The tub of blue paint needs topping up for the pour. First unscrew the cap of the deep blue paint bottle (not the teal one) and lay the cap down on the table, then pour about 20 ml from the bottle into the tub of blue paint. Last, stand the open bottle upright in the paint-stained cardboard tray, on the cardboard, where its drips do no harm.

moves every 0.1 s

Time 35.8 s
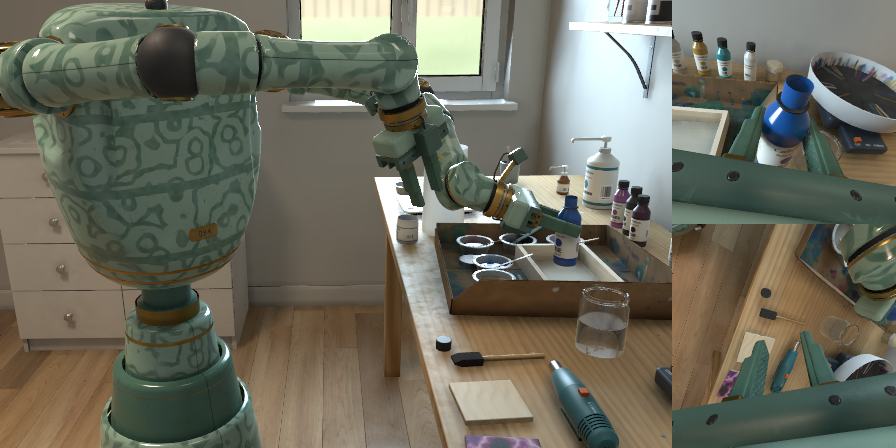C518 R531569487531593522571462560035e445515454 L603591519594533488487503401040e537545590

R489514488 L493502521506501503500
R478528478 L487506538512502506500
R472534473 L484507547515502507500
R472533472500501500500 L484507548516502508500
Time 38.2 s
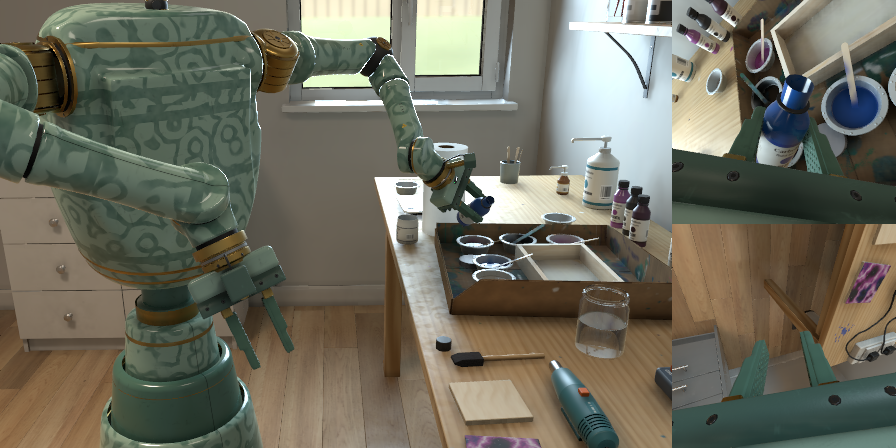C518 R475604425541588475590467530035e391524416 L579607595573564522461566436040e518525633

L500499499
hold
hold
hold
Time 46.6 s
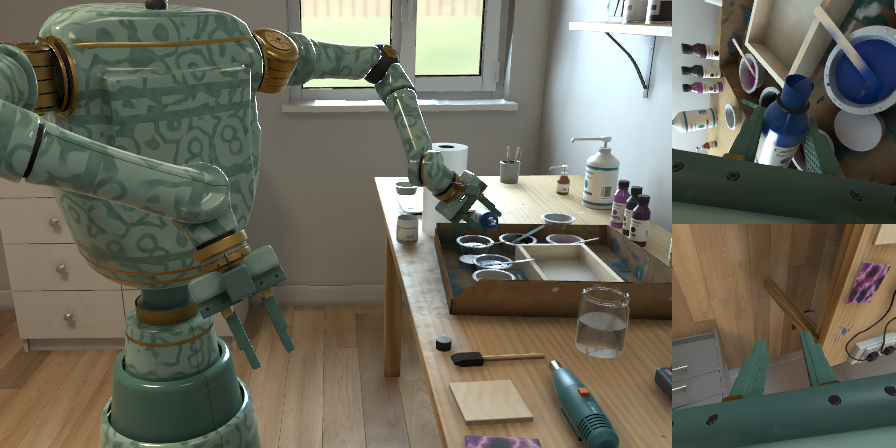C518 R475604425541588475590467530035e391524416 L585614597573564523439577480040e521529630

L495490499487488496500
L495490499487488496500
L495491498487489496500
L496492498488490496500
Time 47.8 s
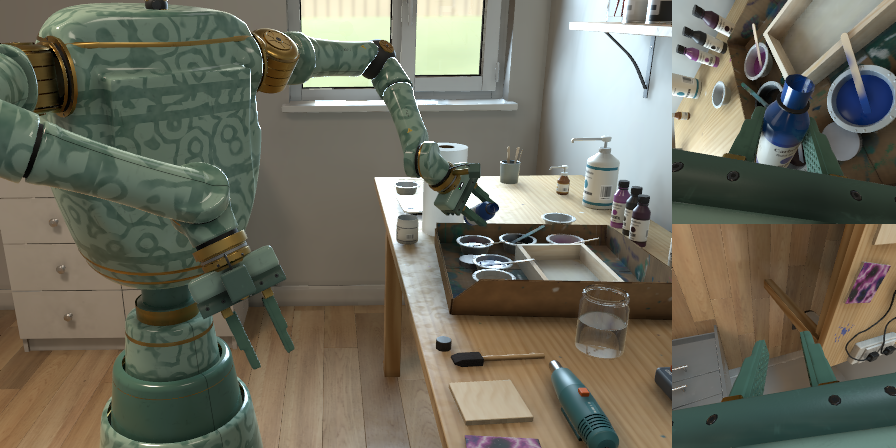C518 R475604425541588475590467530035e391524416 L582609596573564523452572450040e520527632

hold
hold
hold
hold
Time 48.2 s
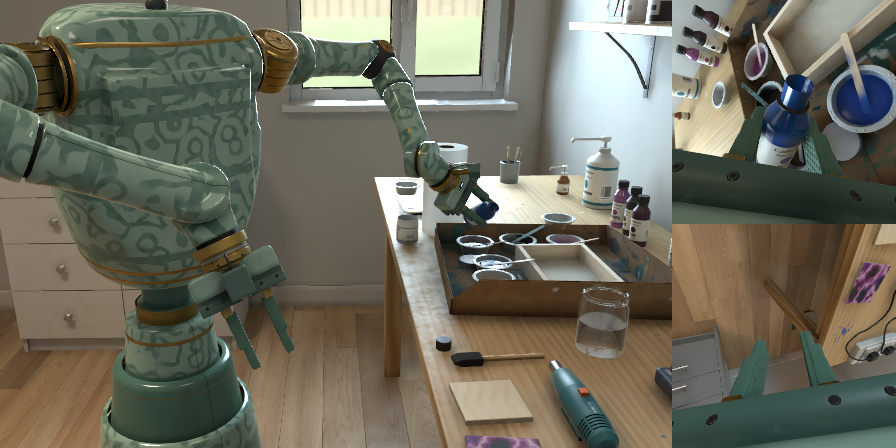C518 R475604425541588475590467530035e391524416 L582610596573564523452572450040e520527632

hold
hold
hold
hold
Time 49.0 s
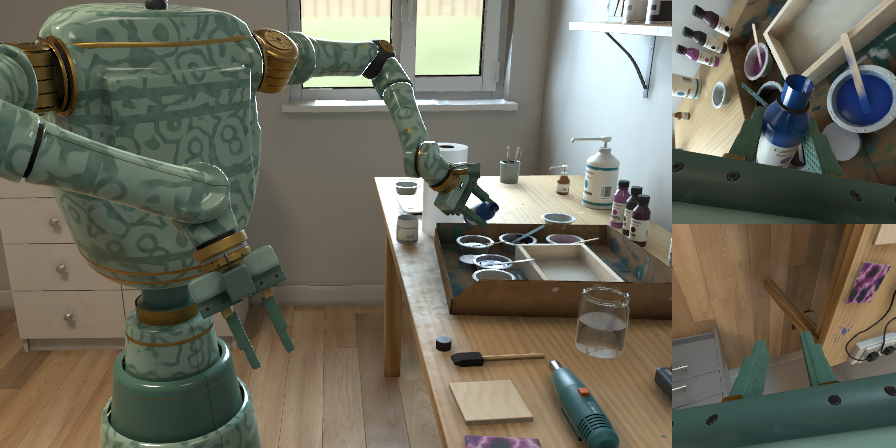C518 R475604425541588475590467530035e391524416 L582610596573564523452572450040e520527632

hold
hold
hold
hold
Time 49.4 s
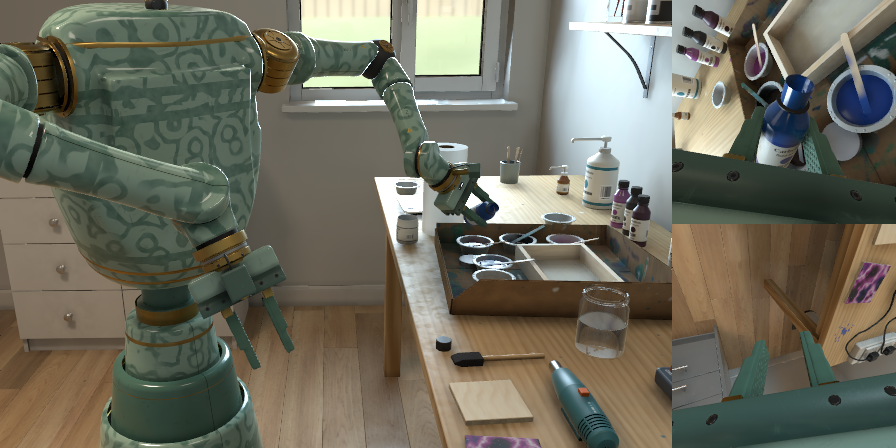C518 R475604425541588475590467530035e391524416 L582610596573564523452572450040e520527632

hold
hold
hold
hold
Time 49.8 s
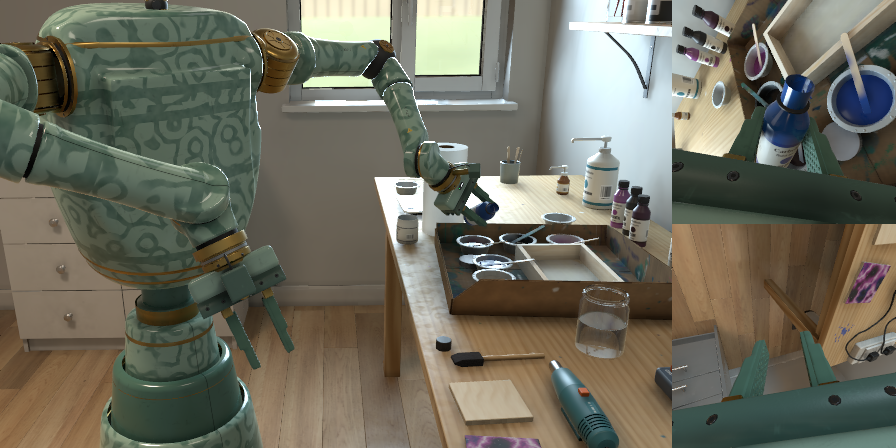C518 R475604425541588475590467530035e391524416 L582610596573564523452572450040e520527632

hold
hold
hold
hold
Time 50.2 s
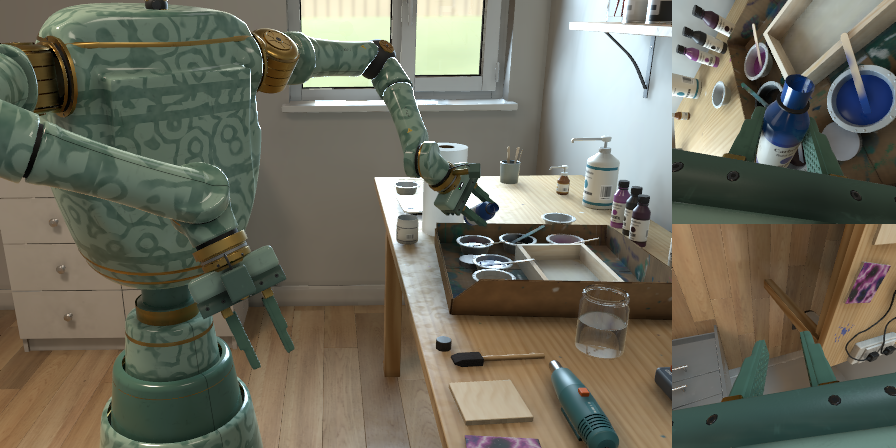C518 R475604425541588475590467530035e391524416 L582610596573564523452572450040e520527632

hold
hold
hold
hold
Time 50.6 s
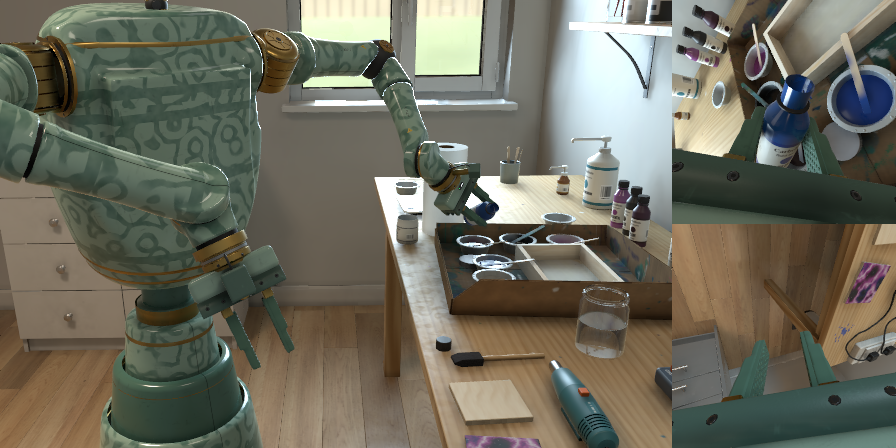C518 R475604425541588475590467530035e391524416 L582610596573564523452572450040e520527632

hold
hold
hold
hold
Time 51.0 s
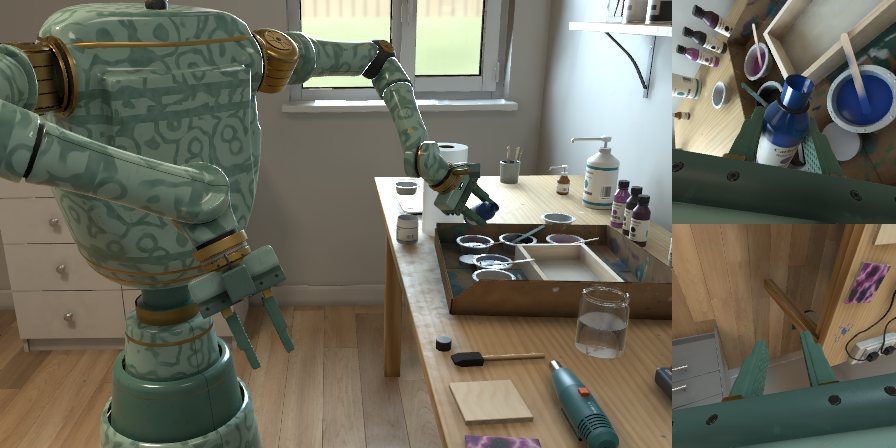C518 R475604425541588475590467530035e391524416 L582610596573564523452572450040e520527632

hold
hold
hold
hold
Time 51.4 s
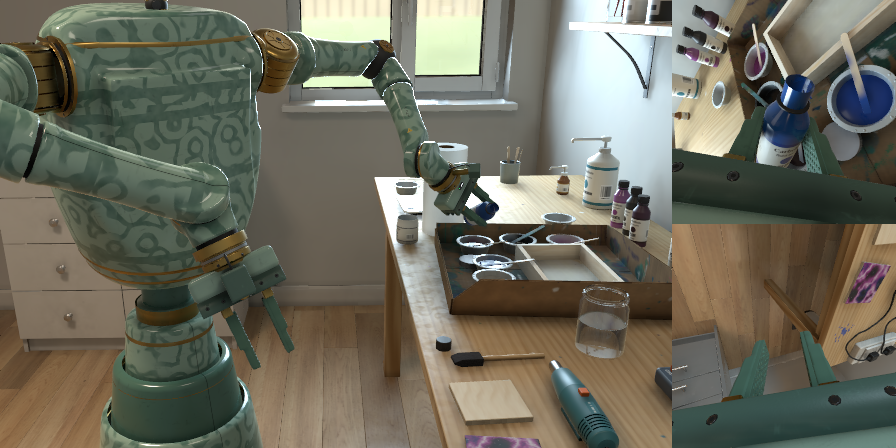C518 R475604425541588475590467530035e391524416 L582610596573564523452572450040e520527632

hold
hold
hold
hold
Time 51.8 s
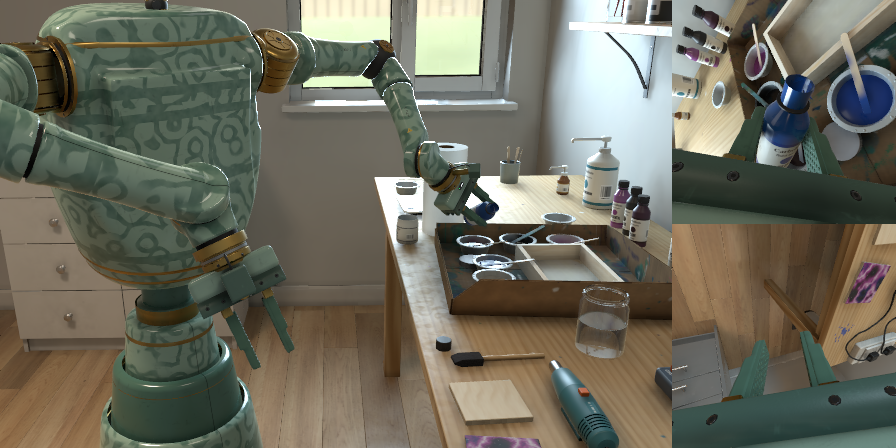C518 R475604425541588475590467530035e391524416 L582610596573564523452572450040e520527632

hold
hold
hold
hold
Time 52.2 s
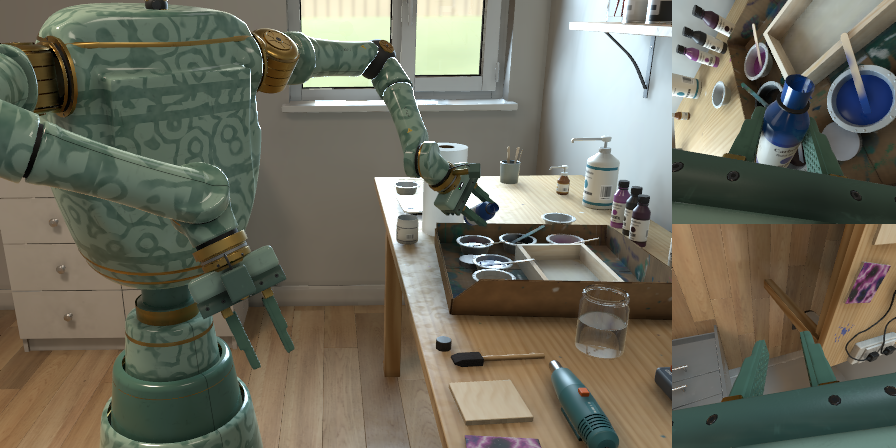C518 R475604425541588475590467530035e391524416 L582610596573564523452572450040e520527632

hold
hold
hold
hold
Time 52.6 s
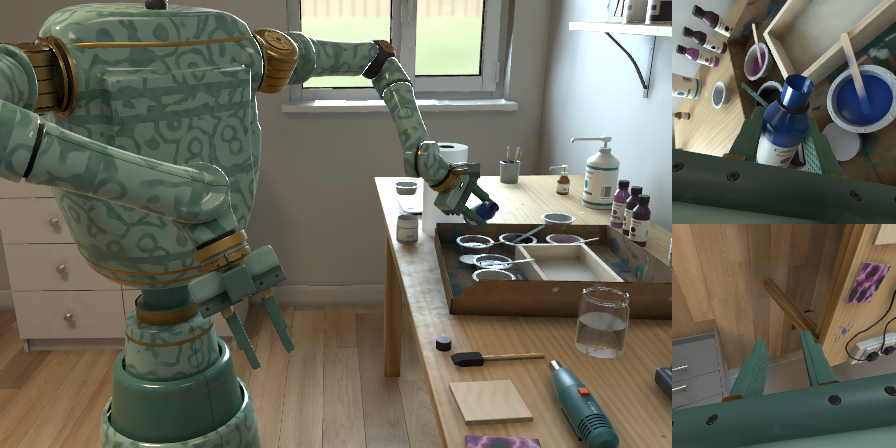C518 R475604425541588475590467530035e391524416 L582610596573564523452572450040e520527632

hold
hold
hold
hold
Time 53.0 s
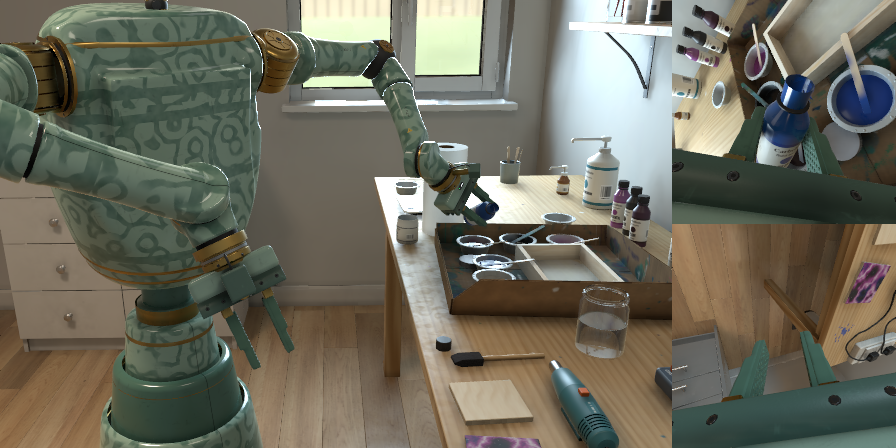C518 R475604425541588475590467530035e391524416 L582610596573564523452572450040e520527632

hold
hold
hold
hold
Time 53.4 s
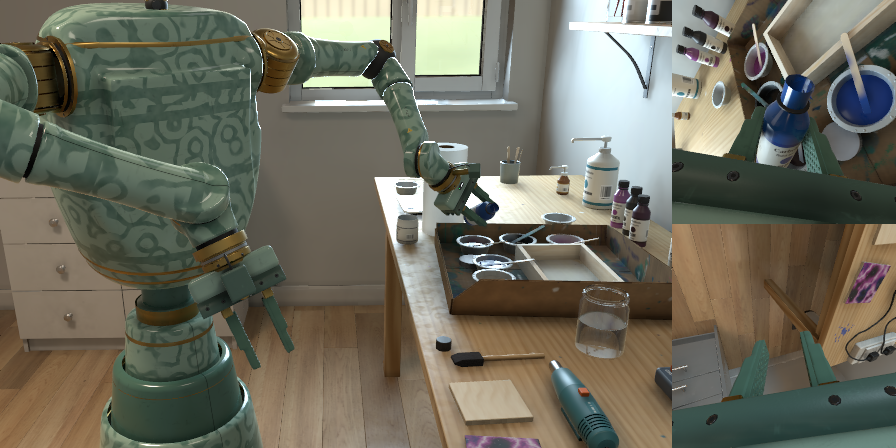C518 R475604425541588475590467530035e391524416 L582610596573564523452572450040e520527632

hold
hold
hold
hold
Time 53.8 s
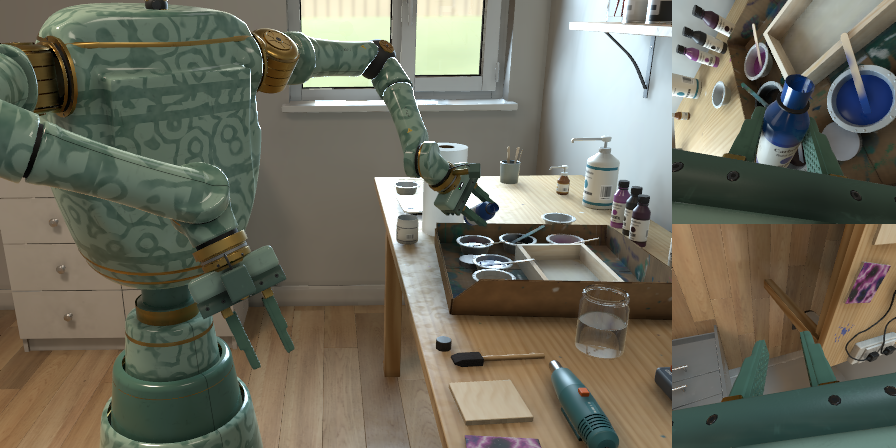C518 R475604425541588475590467530035e391524416 L582610596573564523452572450040e520527632

hold
hold
hold
hold
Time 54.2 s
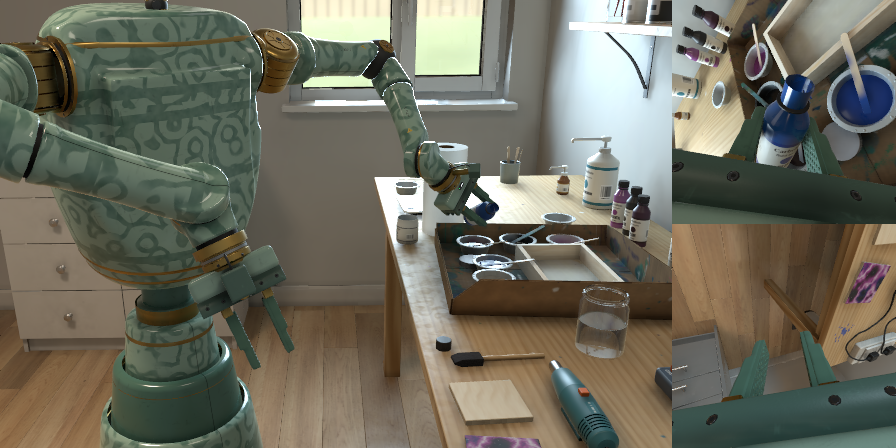C518 R475604425541588475590467530035e391524416 L582610596573564523452572450040e520527632

hold
hold
hold
hold
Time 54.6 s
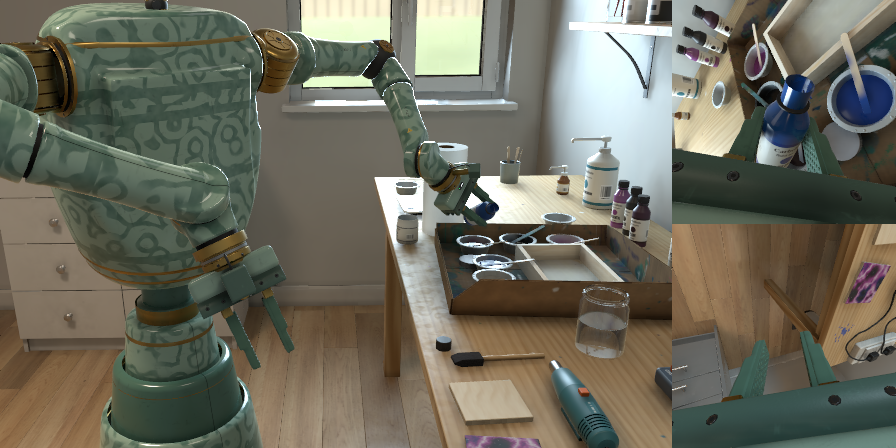C518 R475604425541588475590467530035e391524416 L582610596573564523452572450040e520527632

hold
hold
hold
hold
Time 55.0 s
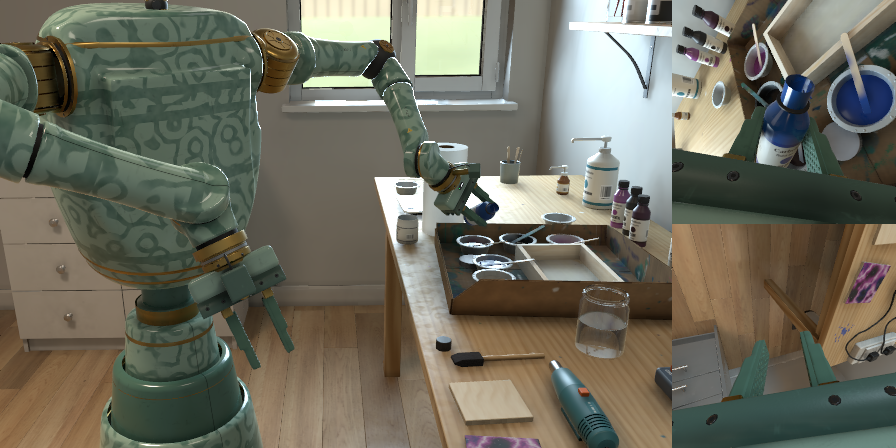C518 R475604425541588475590467530035e391524416 L582610596573564523452572450040e520527632

hold
hold
hold
hold
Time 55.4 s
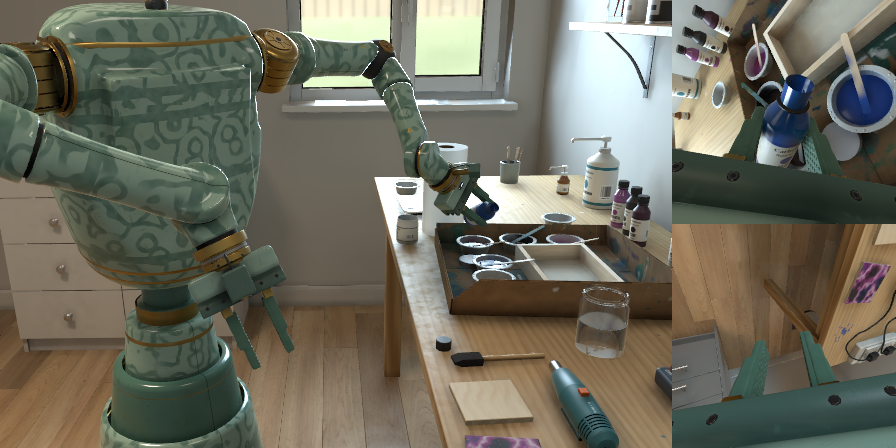C518 R475604425541588475590467530035e391524416 L582610596573564523452572450040e520527632

hold
hold
hold
hold
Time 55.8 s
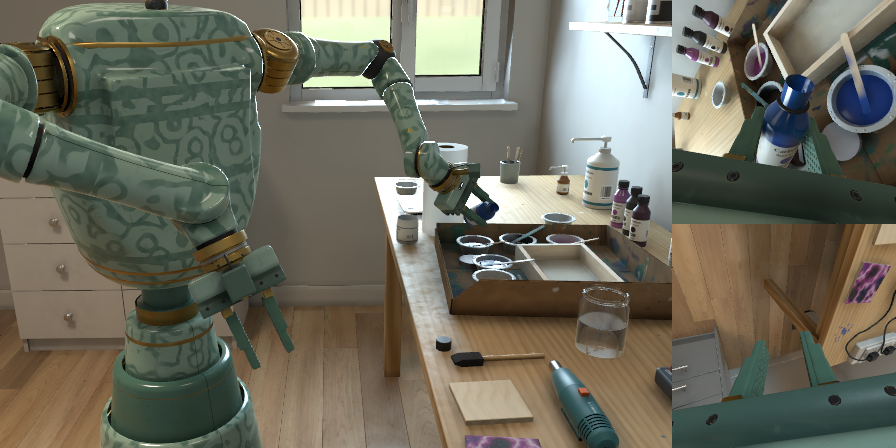C518 R475604425541588475590467530035e391524416 L582610596573564523452572450040e520527632

hold
hold
hold
hold
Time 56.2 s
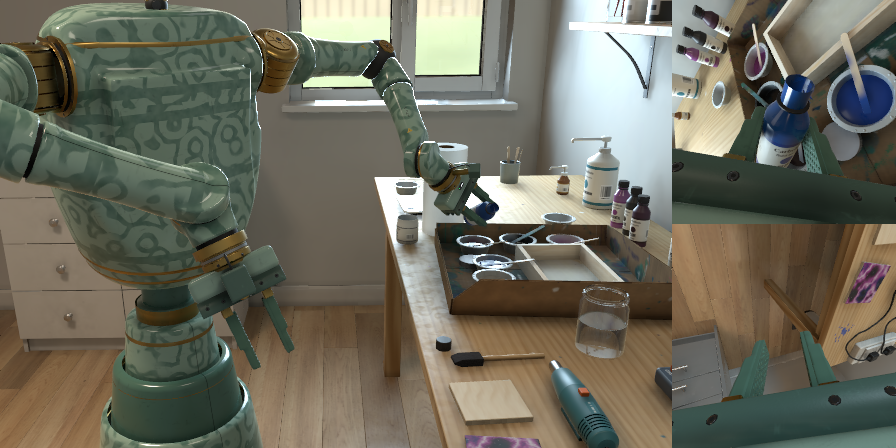C518 R475604425541588475590467530035e391524416 L582610596573564523452572450040e520527632

hold
hold
hold
hold
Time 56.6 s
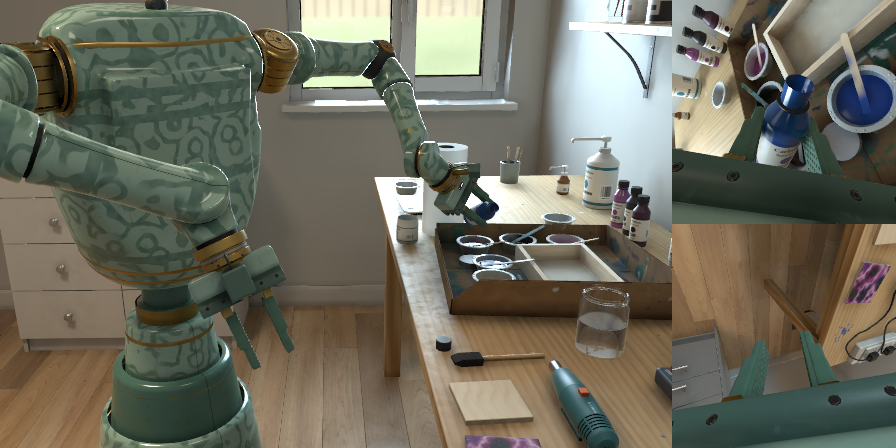C518 R475604425541588475590467530035e391524416 L582610596573564523452572450040e520527632

hold
hold
hold
hold
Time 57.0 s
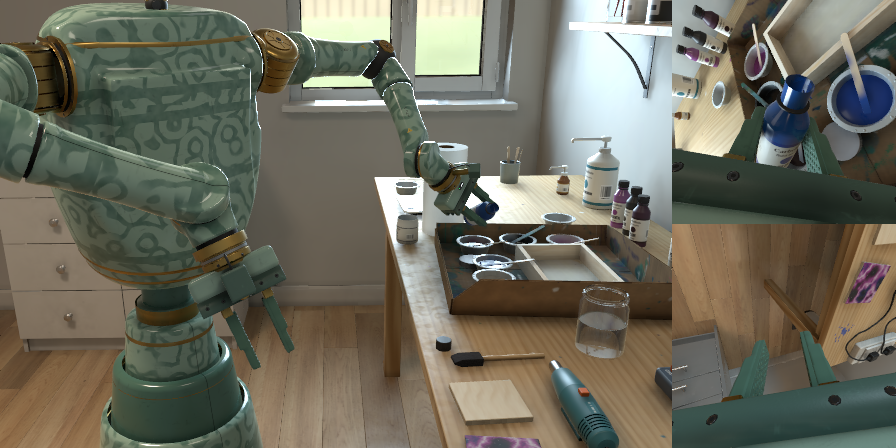C518 R475604425541588475590467530035e391524416 L582610596573564523452572450040e520527632

hold
hold
hold
hold
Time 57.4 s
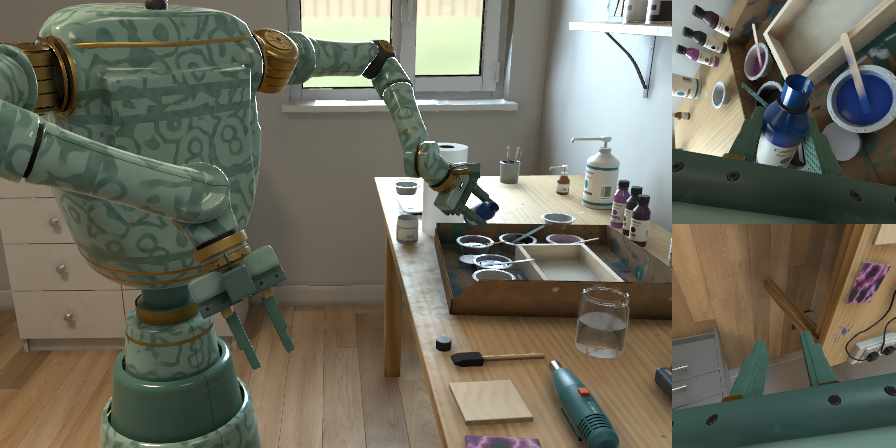C518 R475604425541588475590467530035e391524416 L582610596573564523452572450040e520527632

hold
hold
L499499499499500500500
L496496489493498497500
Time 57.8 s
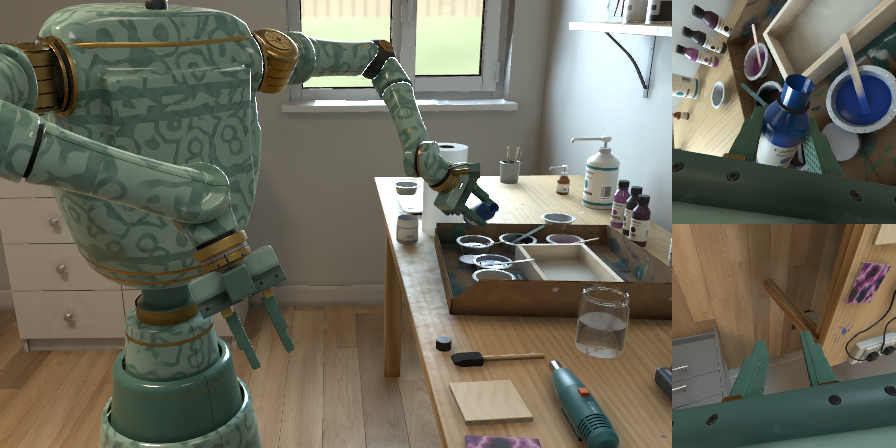C518 R475604425541588475590467530035e391524416 L582609596573564523452572450040e519527632

L493493478488495494500
L491492473485494493500
L492491473485494492500
L492491473485494492500
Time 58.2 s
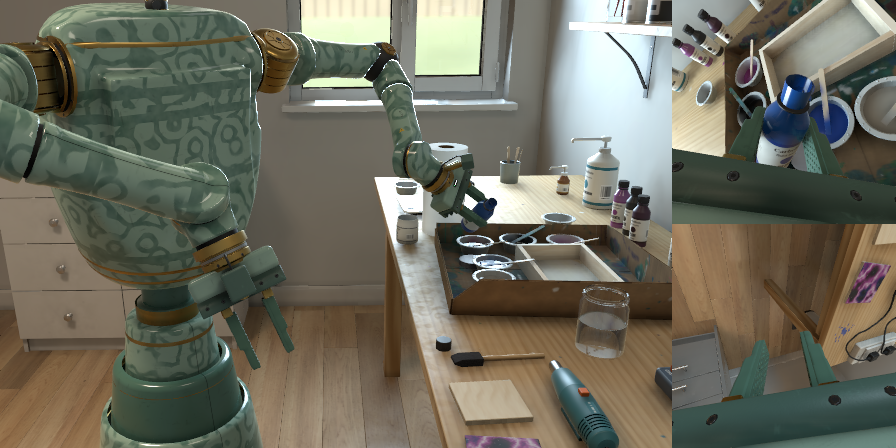C518 R475604425541588475590467530035e391524416 L579606584578560515465563430040e521528630

L491491473485495492500
L491491474485495492500
L491492474485494493500
L492492474485494493500
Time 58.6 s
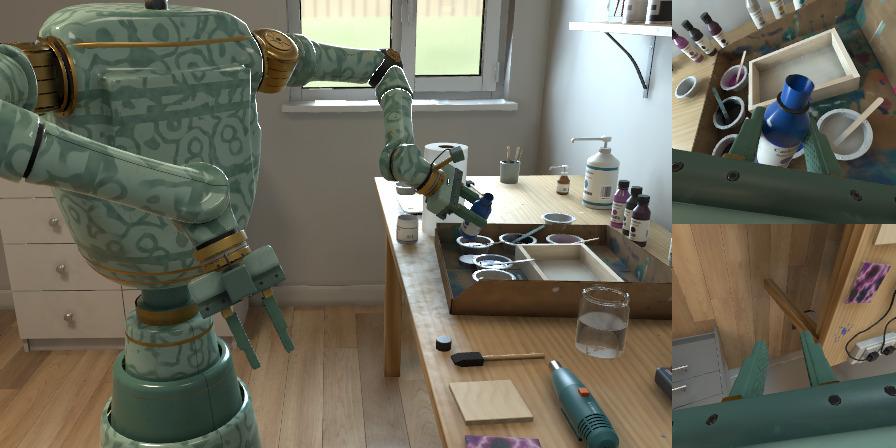C518 R475604425541588475590467530035e391524416 L575603572584554509478548415040e523531627

L492491473485494492500
L491491474485495492500
L491491474484495492500
L492490474484494492500
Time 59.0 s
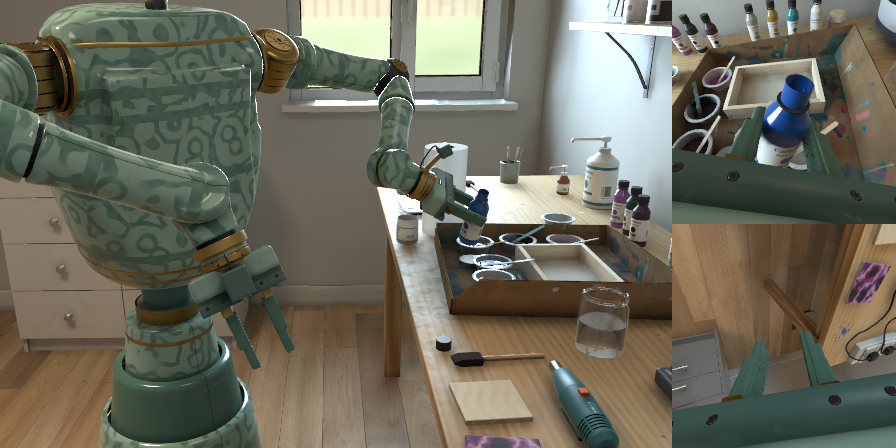C518 R475604425541588475590467530035e391524416 L571599561589546505490529405040e527537621

L491490474485494493500
L491492475486494493500e509514479
L492493475486495493500e508515478
L493499478488496494500
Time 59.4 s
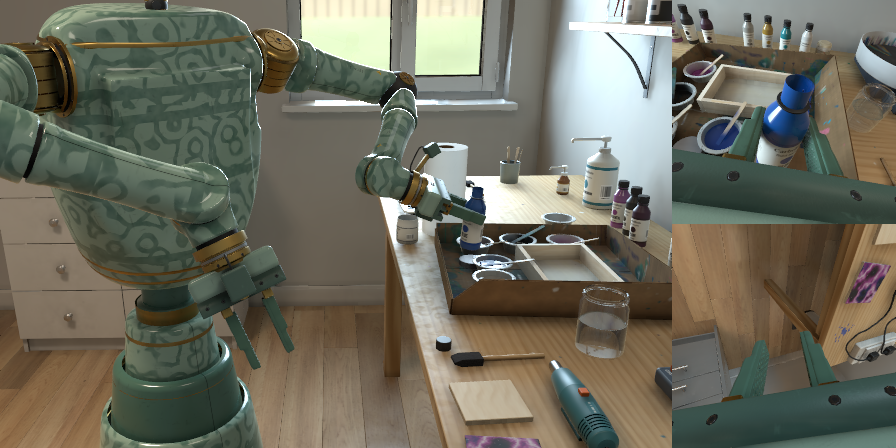C518 R475604425541588475590467530035e391524416 L568596550593538503500508400040e530543613

L493508482490496495500
L494518487493497497500
L496525490497499498500
L497529493
